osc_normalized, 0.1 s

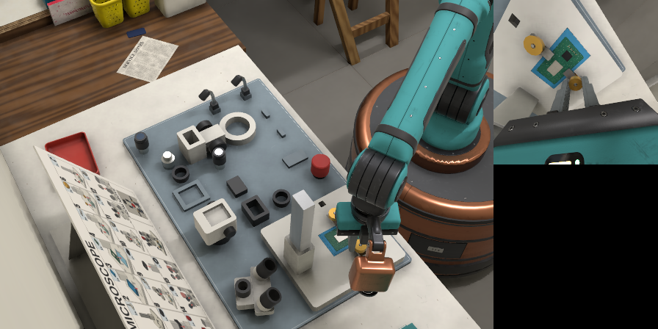R 657 309 53, 0 0 -100, -86 52 0, 23. Camera 1164 743 1183, -30 -51 -80, -85 53 -2

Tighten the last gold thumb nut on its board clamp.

[0.000, 0.000, 0.000, -0.001, -0.006, -0.004, 0.99]
